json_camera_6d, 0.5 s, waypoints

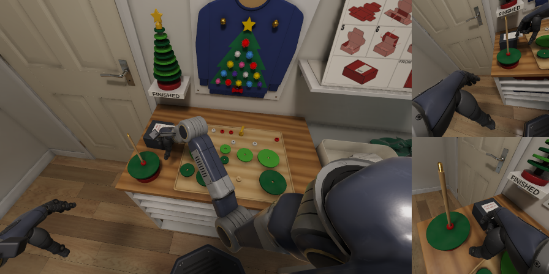R -171 50 670, -33 72 61, -46 -69 56, 43, tips 16 8 125, 15 88 126, 6 43 72, -10 40 64, -22 40 57. L -363 237 438, 24 55 80, 37 71 -60, 96, tips 15 12 123, 21 -106 124, 4 -106 125, -13 -107 122, -28 -104 102. Base. Head -22 50. Camera 656, 0 -64 -77
{"right": {"position": [-0.171, 0.050, 0.670], "rotation": [-0.824, 0.092, -0.559, -0.459, -0.686, 0.564], "gripper": 0.043, "thumb": [0.016, 0.008, 0.125], "index": [0.015, 0.088, 0.126], "middle": [0.006, 0.043, 0.072], "ring": [-0.010, 0.040, 0.064], "little": [-0.022, 0.040, 0.057]}, "left": {"position": [-0.363, 0.237, 0.438], "rotation": [0.897, -0.441, 0.034, 0.372, 0.711, -0.597], "gripper": 0.096, "thumb": [0.015, 0.012, 0.123], "index": [0.021, -0.106, 0.124], "middle": [0.004, -0.106, 0.125], "ring": [-0.013, -0.107, 0.122], "little": [-0.028, -0.104, 0.102]}, "base": [0.000, 0.000, 0.000], "head": [-0.384, 0.872]}

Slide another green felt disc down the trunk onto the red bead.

{"right": {"position": [-0.060, 0.025, 0.702], "rotation": [-0.868, 0.204, -0.453, -0.456, -0.691, 0.561], "gripper": 0.071, "thumb": [0.015, -0.012, 0.123], "index": [0.015, 0.106, 0.124], "middle": [0.006, 0.044, 0.074], "ring": [-0.010, 0.040, 0.066], "little": [-0.021, 0.039, 0.059]}, "left": {"position": [-0.364, 0.237, 0.438], "rotation": [0.897, -0.441, 0.034, 0.372, 0.711, -0.597], "gripper": 0.096, "thumb": [0.015, 0.012, 0.123], "index": [0.021, -0.106, 0.124], "middle": [0.004, -0.106, 0.125], "ring": [-0.013, -0.107, 0.122], "little": [-0.028, -0.104, 0.102]}, "base": [0.000, 0.000, 0.000], "head": [-0.383, 0.872]}
